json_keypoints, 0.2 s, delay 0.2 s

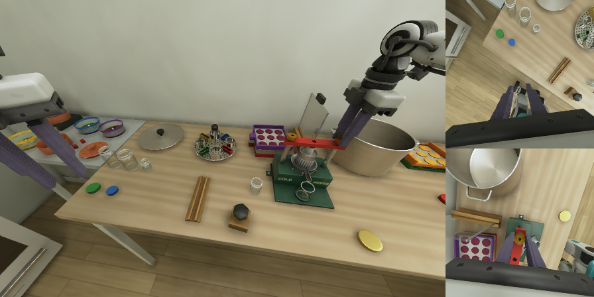R 532 -379 208, 0 0 -100, -100 9 0, 28. L 333 302 277, 0 0 -100, 57 -82 0, 36. Base. Head 0 41. Camera 154 0 501, 75 0 -66, 0 -100 0
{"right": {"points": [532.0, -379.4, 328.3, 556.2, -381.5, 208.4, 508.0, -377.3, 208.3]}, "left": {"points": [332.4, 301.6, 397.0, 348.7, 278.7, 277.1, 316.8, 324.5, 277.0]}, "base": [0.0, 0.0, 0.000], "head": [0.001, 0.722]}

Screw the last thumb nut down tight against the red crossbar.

{"right": {"points": [532.0, -379.3, 328.4, 544.0, -395.4, 208.4, 520.2, -363.3, 208.4]}, "left": {"points": [332.2, 301.7, 397.2, 348.5, 278.7, 277.2, 316.6, 324.6, 277.1]}}
